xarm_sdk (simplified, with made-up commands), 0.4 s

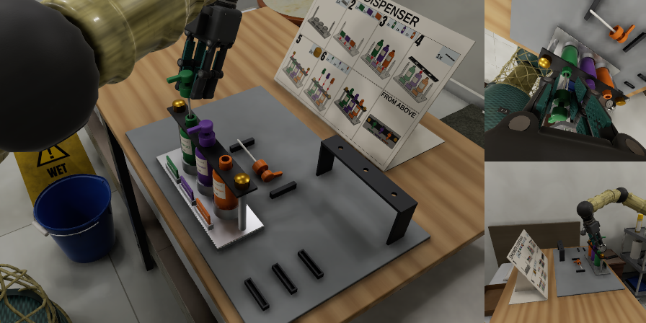R 714 -23 212, -37 -20 -91, 47 -88 0, 28. Camera 592 -684 653, 22 69 -69, 95 -30 0
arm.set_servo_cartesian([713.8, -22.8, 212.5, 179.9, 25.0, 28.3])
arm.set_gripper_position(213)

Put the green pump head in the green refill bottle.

arm.set_servo_cartesian([714.0, -23.2, 185.1, 180.0, 24.9, 28.2])
arm.set_gripper_position(0)
